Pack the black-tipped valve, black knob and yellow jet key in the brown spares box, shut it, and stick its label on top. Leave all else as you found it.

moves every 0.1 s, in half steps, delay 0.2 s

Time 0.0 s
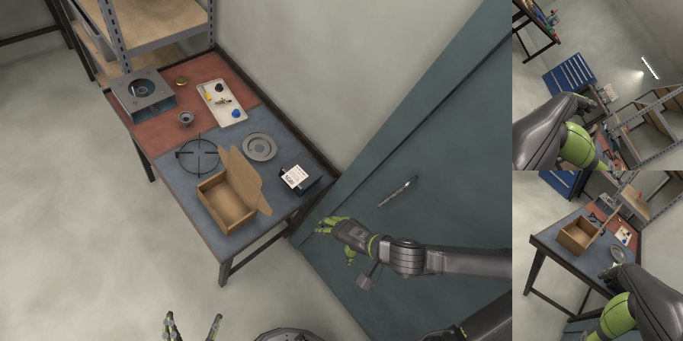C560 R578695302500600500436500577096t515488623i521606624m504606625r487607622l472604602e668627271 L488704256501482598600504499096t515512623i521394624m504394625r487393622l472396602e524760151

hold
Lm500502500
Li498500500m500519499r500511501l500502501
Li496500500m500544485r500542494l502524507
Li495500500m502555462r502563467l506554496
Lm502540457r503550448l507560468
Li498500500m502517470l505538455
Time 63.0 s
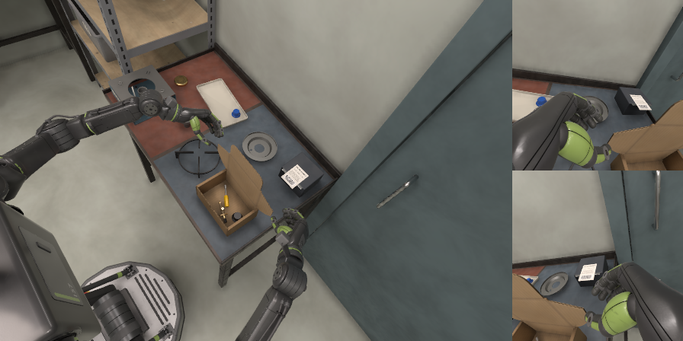C560 R545706323460562568586500551026t515526624i521567625m504567625r488568622l472570609e503705220 L490706392558562446431500427033t515477625i521428626m504430626r487429622l472428609e375699377

R491502505t500505499i500498500m500499500 L504498491t500498499i500503499m500501499
R484506510t500505500i500496500m500496500r500495500l500495500 L509498481t500494499i500505499m500502500r500506500l500506500
R476506519t500505500i500496500m500495500r500495500l500495500 L519498470t500497500i500504500m500504500l500505500
R472502528i500496500m500495500r500495500l500495500 L526498464r500506500l500506500
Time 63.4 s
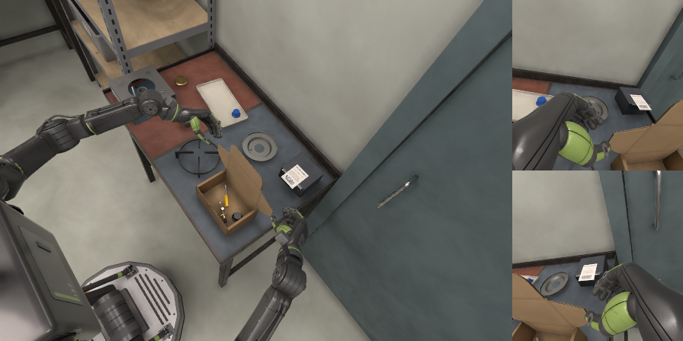C560 R544707324460562568586500551025t515527624i521567625m504567625r488567622l472569609e503706220 L490706392558561446431500427026t515474624i521433625m504432625r487433622l472431609e375699377

R471498533t500504500i500496500m500495500r500495500l500495500 L527498462t500498500i500503500m500505500r500506500l500506500
R471496531t500504500i500496500m500495500r500495500l500495500 L524498467t500497500i500504500m500504500r500506500l500506500
R477496523t500504500i500495500m500495500r500494500l500495500 L517496473t500497500i500504500m500504500r500506500l501506500
R483496515t500504500i500495500m500495500r500494500l500494500 L511496480t500497500i500504500m500505500r500506500l501506500
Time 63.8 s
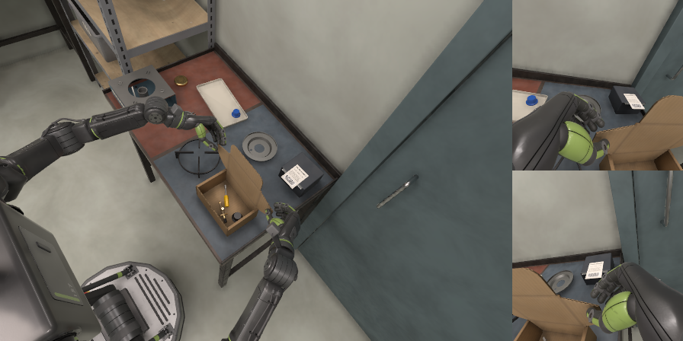C560 R539708330460562568586500551013t515533624i521562625m504561625r488560622l472562609e502707224 L496707384558562446431500427018t515470624i521438625m504437625r487440622l472439609e379701376

R489498505500506500500t500504500i500495500m500495500r500494500l501494500 L505498486500494500500t500497500i500504500m500504500r500505500
R491500498500514500500t500501500i500495500m500495500r500499500 L497498490500488500500t500496500i500504500m500505500
R488500495500520500500t500499500i500495500m500496500r500500499 L491498490500480500500i500504500m500505500
R486500493500526500500t500504498i500499499m500500499r500497499l500497500 L489498490500472500500t500501500i500505500m500505500
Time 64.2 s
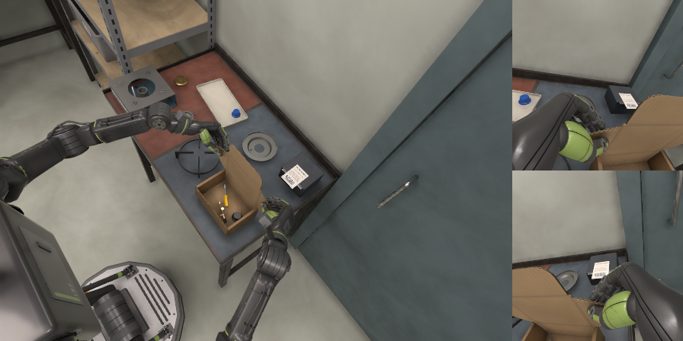C560 R536708334461562569587500549004t515537625i521556625m504555625r487554622l472555609e501709226 L499707380558562447433500426009t515467624i521443625m504442625r487447622l473446610e382702374

R484500494501532502500t500510497i500498498m500499498r500498499 L490498486500468500500t500499500m500502500r501502499
R484500494501534502500t501514496i500497498r501497499 L491498484500466500500t500494499i500501499m500499500r501503499e504526478
R482498495500536500500m500497499r501496498 L493498483499464498500t501489497i500502498m500500499e512528474
R482500495500536500500 L493498483498464499500t501487496i500503498m500501499r500503499l500502499
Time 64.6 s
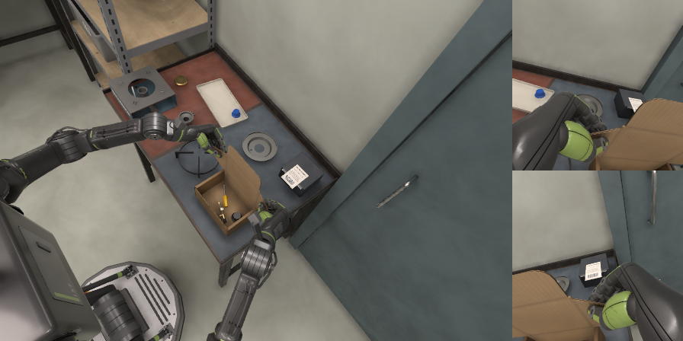C560 R534708333475562575595500531001t515537624i521552624m504553625r487554622l472551609e496713226 L497707379567562459448500415004t515467624i521448625m504448625r487448622l472446610e380706371

R481500497502536501500i499495498m500496498 L495500481498464501500
R481500499501536502500 L495500481500464500500t501489497i500504499m500502499
R480500501501536502500r500497499 L497500480500464500500r501504498
R478502502501536502500e468514542 L498500478500464500500
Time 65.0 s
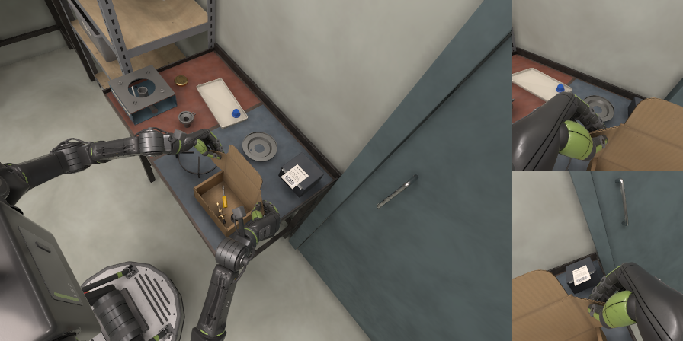C560 R531708332497561579600500505000t515539624i521553625m504554625r487554622l472551609e489720231 L496707376576561479473500404000t515463624i521449624m504447624r487448622l472447609e383712365

R471504502502536501500e476508535 L496502470499464498500i499505498m500503499
R464506504504534501500e483504529 L496506464499466496500t501489497i499506498r501503499
R464508506504528501500e490500523 L498508461499470496500t501490497
R467512507504522499500e496498518 L500510463499476496500i499508497r500502499
